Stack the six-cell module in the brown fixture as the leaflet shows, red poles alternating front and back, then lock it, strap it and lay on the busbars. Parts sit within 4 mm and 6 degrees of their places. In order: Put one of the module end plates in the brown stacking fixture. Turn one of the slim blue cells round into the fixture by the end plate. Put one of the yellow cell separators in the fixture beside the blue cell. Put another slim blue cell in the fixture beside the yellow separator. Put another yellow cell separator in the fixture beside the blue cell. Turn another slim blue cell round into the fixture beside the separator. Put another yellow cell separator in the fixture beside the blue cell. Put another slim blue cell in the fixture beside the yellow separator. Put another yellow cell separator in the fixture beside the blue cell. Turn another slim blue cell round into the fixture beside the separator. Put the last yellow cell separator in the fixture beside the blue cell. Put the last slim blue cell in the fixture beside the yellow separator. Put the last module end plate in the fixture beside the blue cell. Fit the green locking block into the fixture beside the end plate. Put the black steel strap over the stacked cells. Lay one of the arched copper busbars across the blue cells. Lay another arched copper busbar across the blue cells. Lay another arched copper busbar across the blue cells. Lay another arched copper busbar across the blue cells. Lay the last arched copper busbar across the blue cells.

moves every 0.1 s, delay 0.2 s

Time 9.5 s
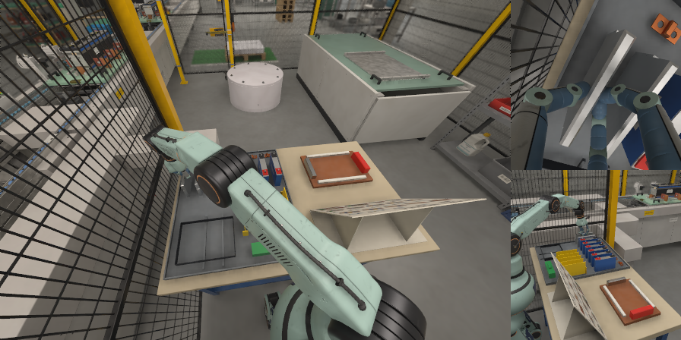C550 R420652375498598521599499513007t500484646i506508642m495508642e484568306

Rt499530480i483476481
hold
Rt499530480i475482476
R501497500t499530480
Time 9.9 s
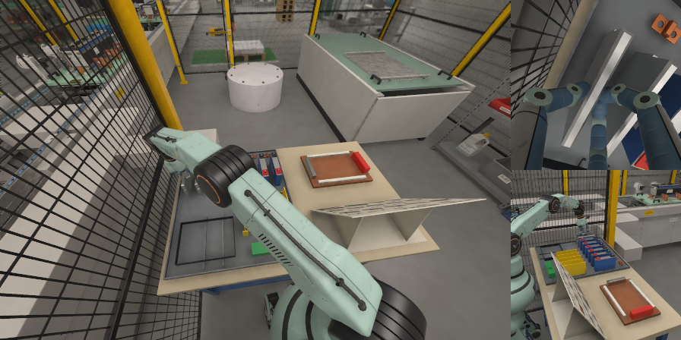C550 R420651375498598521599499513007t500484646i506507642m496508641e484568306

R501490500t499530480
R500480499t499530480
R500466499t499530480
R500454499t499530480
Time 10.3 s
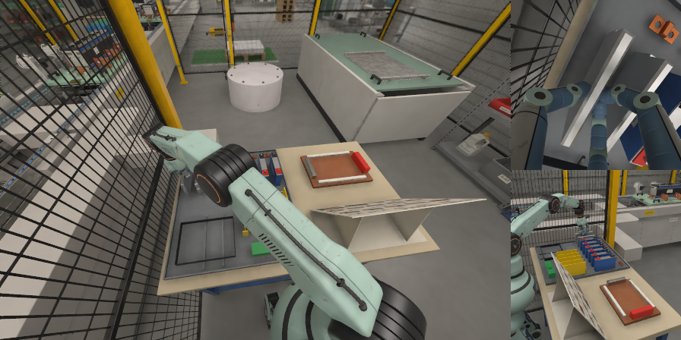C550 R420647374498598521599499513007t500484646i506508642m495508642e485566305

R502449500t499530480
R507451501t499530480
R522458503t499530480
R539467504t499530480
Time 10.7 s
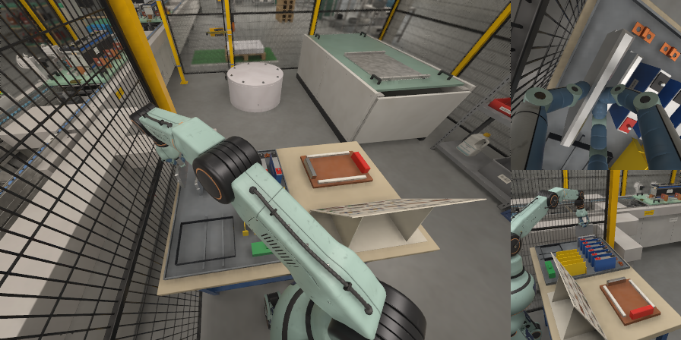C550 R421628375498598521599499513007t500484646i506508642m495508642e487559304

R555479502499500500500t499530480
R564490498t499530480
R568498495t499530480
R568501494499500499500t499530480
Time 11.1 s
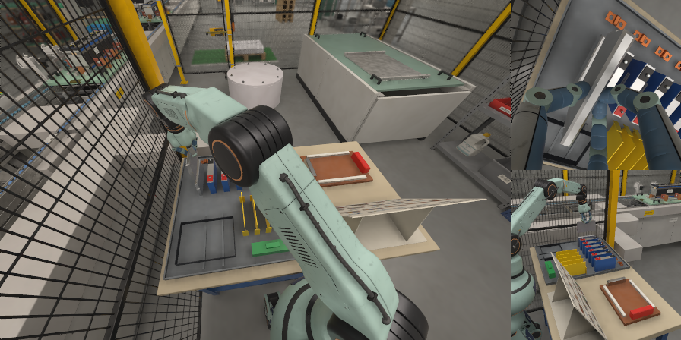C550 R442619375497598521599500514007t500484646i506508642m495508642e502538301

R567502493t499530480
R568502494t499530480
R567501495499500500500t499530480
R566502496498500500500t499530480
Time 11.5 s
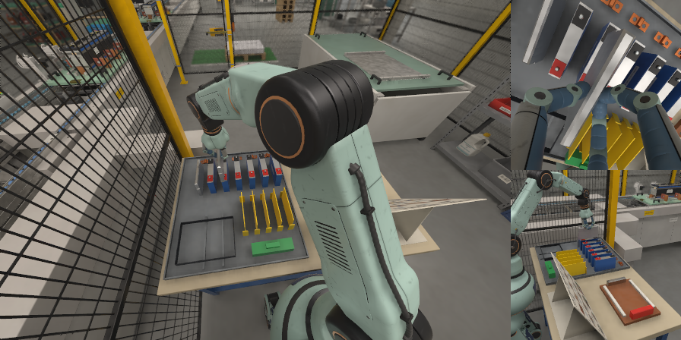C550 R472620373498598520599500514007t500484646i506508642m495508642e519524295

R566502498t499530480
R567502501t499530480
R568502504499500499500t499530480
R567502506t499530480
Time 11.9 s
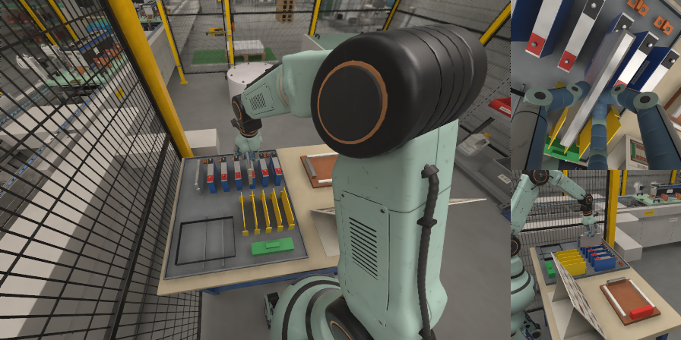C550 R497621371497598519599500514007t500484646i505508642m495508642e530518292

R566503509t499530480
R566502512499501499500t499530480
R567503515t499530480
R566503518499500499500t499530480
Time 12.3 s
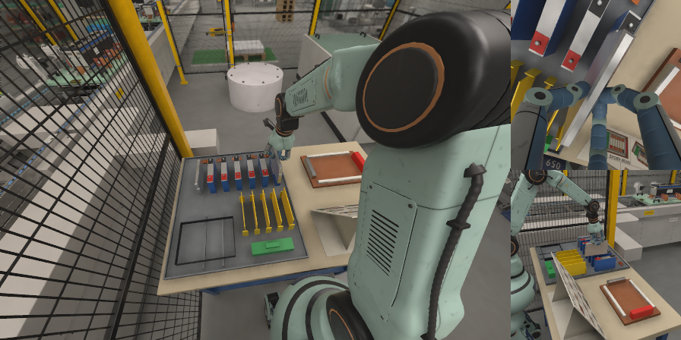C550 R526623375497598518599501514007t500484646i505508642m495508642e541515291

R564502521t499530480
R563502522t499530480
R563503524499500500500t499530480
R562503525t499530480
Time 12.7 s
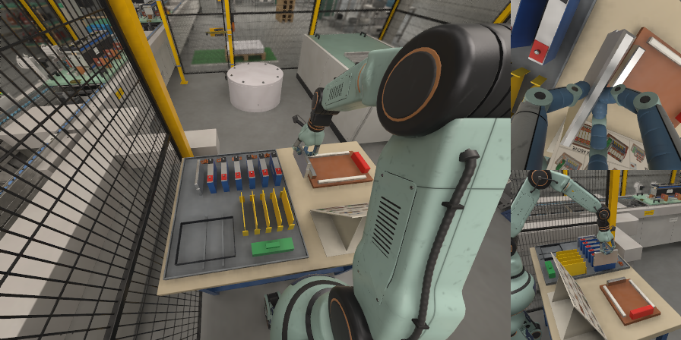C550 R555625382497599516599500514007t500484646i505508642m495508642e550518296

R563503525t499530480
R563503524500500499500t499530480
R562506522t499530480
R561511520500500499500t499530480
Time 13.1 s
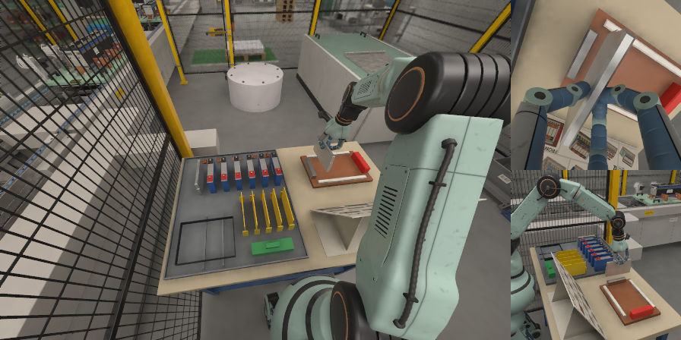C550 R586627394497599514599501514007t500484646i505508642m495508642e565529309

R557518516t499530480
R550522511t499530480
R537519506t499530480
R521511503500500500500t499530480
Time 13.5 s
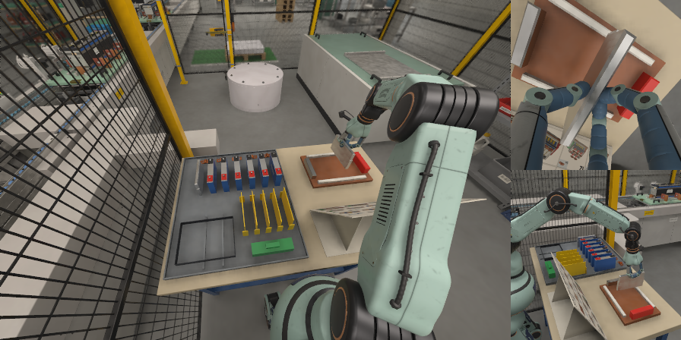C550 R611635401497599514599501514007t500484646i505508642m495508642e578544317

R509504501t499530480
Rt499530480
Rt499530480
R499498500t499530480
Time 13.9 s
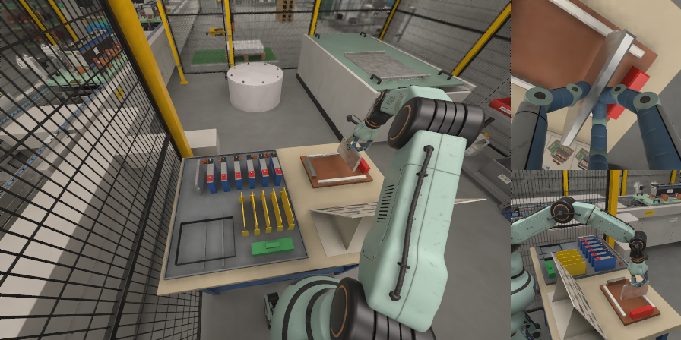C550 R617638402497599514599501514007t500484646i505508642m495508642e582548319

R501498500t499530480
R509499498499501499500t499530480
R518500496499502499500t499530480
R525503499499502500500t499530480
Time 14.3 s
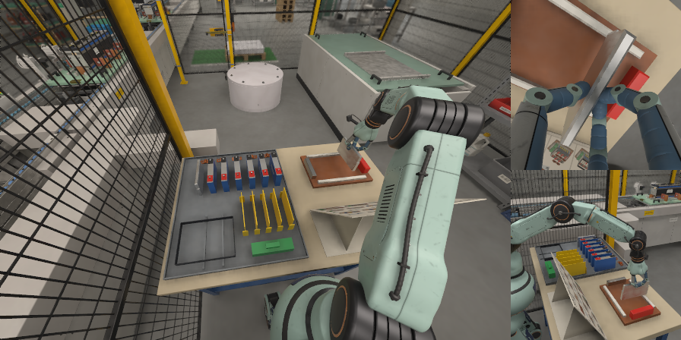C550 R618638402498599513599501514007t500484646i505508642m495508642e583549319

R528505502t499530480
R524505503t499530480
R518504502t499530480
R509504501t499530480
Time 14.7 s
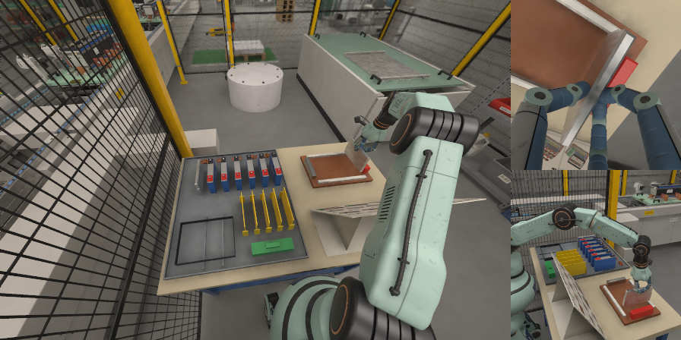C550 R629640402498599512599501512007t500484646i505508642m495508642e588556321

R503504500t499530480
R500505500t499530480
R500506500t499530480
R499506501t499530480
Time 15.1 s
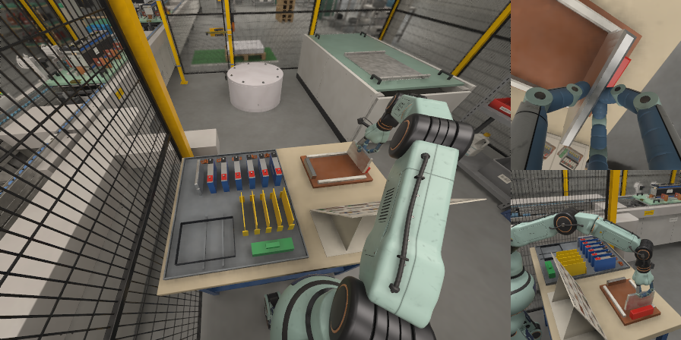C550 R631643402498599512599501512007t500484646i505508642m495508642e590559322

R499505502t499530480
R500505501t499530480
R501504499501500500500t499530480
R502503497504499501500t499530480
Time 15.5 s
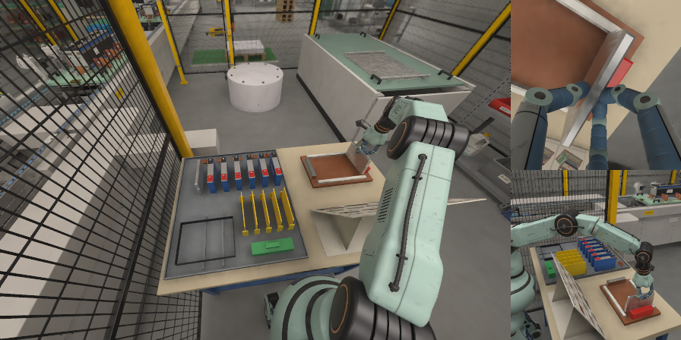C550 R631646403498599512599501512007t500484646i505508642m495508642e590561322

R504502495506500501500t499530480
R506500496505500501500t499530480
R506499498t499530480
R505499500t499530480
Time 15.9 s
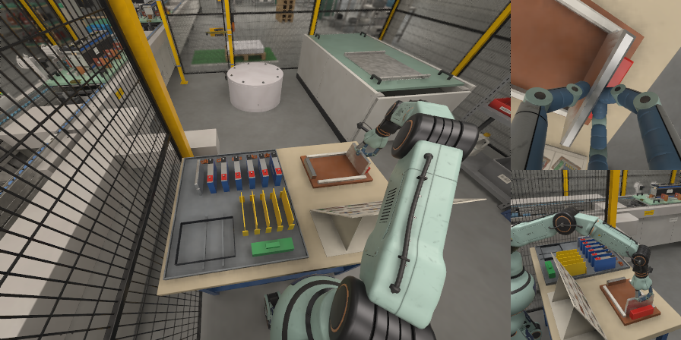C550 R633648402497598519599501512007t500484646i505508642m495508642e592557320

R503500500t499530480
R502500499t499530480
R501502500t499523486i481485483m518486484
R500502500t500508496i493494495m507495495
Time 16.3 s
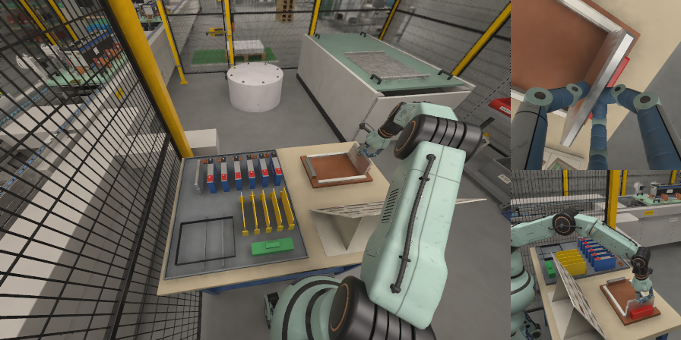C550 R634648401496598519599501513007t500484646i505508642m495508642e592558320

Rt500499500i501500500m499501500
Rt500497500i503502500m498502500
Rt500496500i504502500m496502500
Rt500494500i509503502m492502502
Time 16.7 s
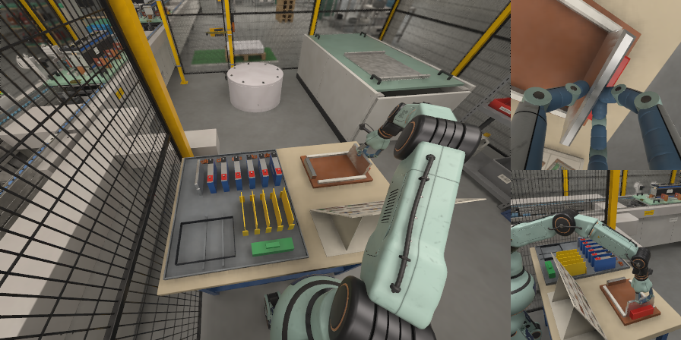C550 R634648402496598519599501513012t500481646i507509643m493509642e593559320

Rt500494500i510502503m490502503
Rt500497500i509502503m490502503
Ri506501502m493501503
Ri504501501m495501502
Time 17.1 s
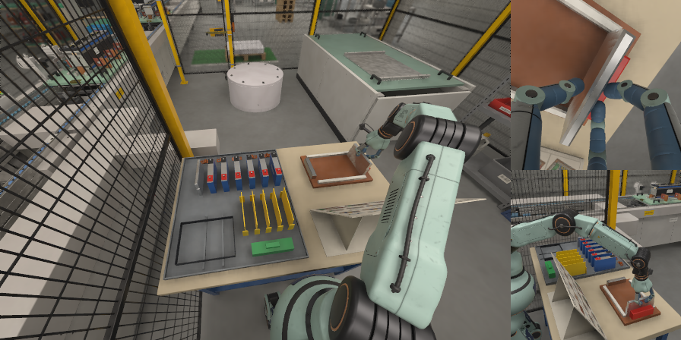C550 R634649402496598519599501513027t500475646i517511645m484511644e593559320

hold
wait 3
R500501500
hold
hold
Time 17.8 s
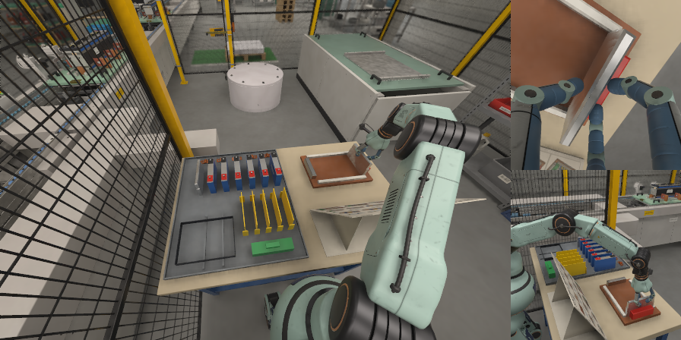C550 R634649402496598519599501513032t500475646i520512646m480512646e593559320

hold
R500494500
R500488500
R500481500
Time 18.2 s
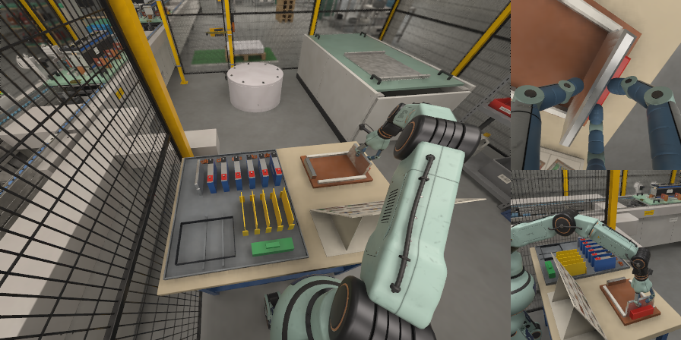C550 R634649402496598519599501513032t500475646i520512646m480512646e593559320

R499478500t500493500i507503500m493503500
R493482500500495498500t500491500i509505500m491505500
R484490498500487497500
R469491497499475495500
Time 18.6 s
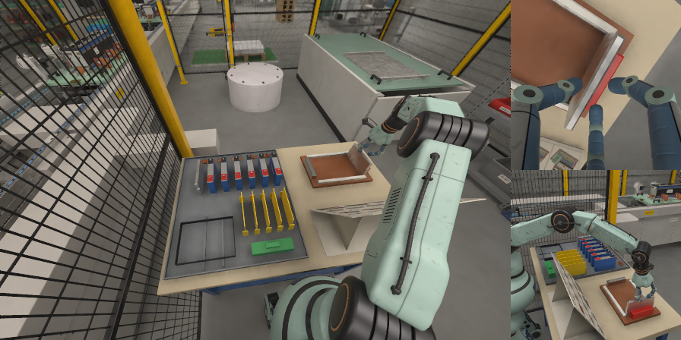C550 R633640402497598519599500515042t500470646i525514646m475514646e591554319

R455489495499464493500
R445489494498457492500
R440492493498452492500
R438496493498450492500
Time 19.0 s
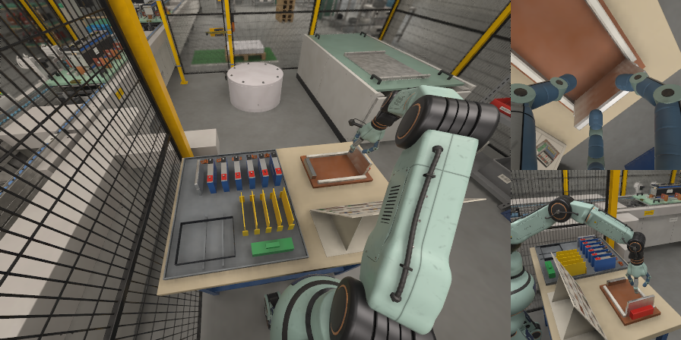C550 R615636400498599516579491561051t500467646i529517646m471517646e580543317

R437499492497449493500
R438500493497450493500
R438501493497450494500
R436501493497448495500
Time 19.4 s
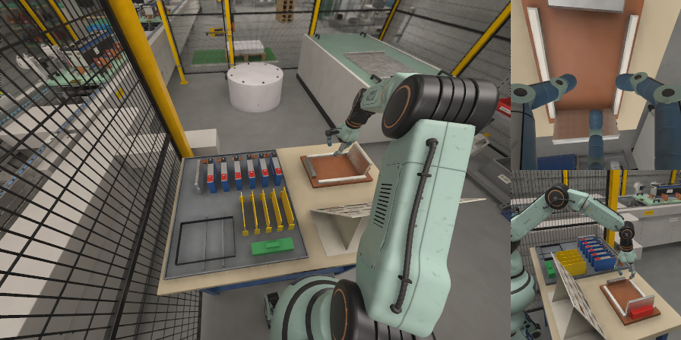C550 R588635396499599512514488598052t500467646i529517646m471517646e567535314

R438500493497449495500
R437501492497449496500
R438501493497450496500
R438504493497450497500
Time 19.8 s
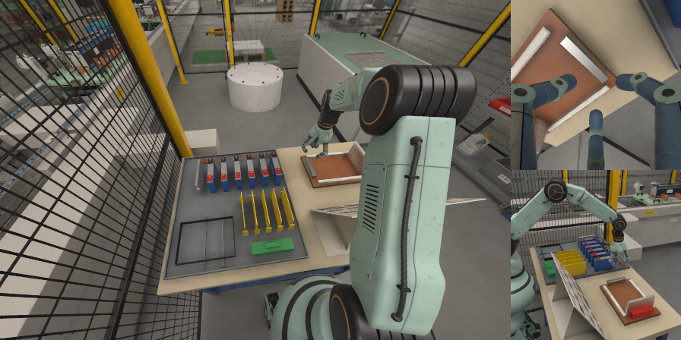C550 R561635393500600507440494580052t500467646i529517646m471517646e554531313

R438507493497449498500
R443510493497453498500
R450511494497459499500
R464509496498470500500
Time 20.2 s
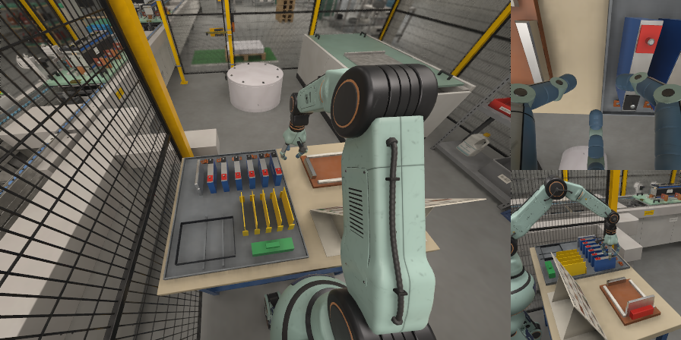C550 R534638390501600503402501518052t500467646i529517646m471517646e542533313

R478507498498481500500
R491503499499492500500
hold
hold
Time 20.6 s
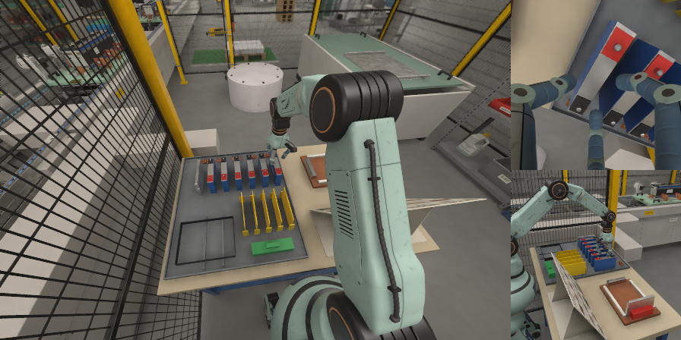C550 R523641389502600500401502487052t500467646i529517646m471517646e537535315

R500500500
hold
R499505499500500501500
R499511498
R500518498500499501500
